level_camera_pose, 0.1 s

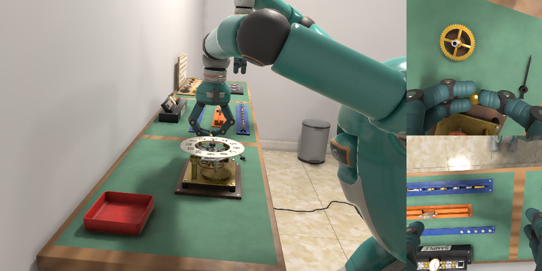R 124 143 1235, 0 100 0, -8 0 -100, 126, tips 0 -75 146, 12 74 147, -12 74 147. L 31 297 957, -3 100 0, 99 3 16, 4, tips 0 13 130, 12 -6 130, -12 -11 131. Base. Camera 355, 1 30 96, 100 -5 0
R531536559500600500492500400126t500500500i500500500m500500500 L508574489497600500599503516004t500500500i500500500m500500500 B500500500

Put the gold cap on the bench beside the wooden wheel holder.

L501579489497600499599503517000t500497498m500504498
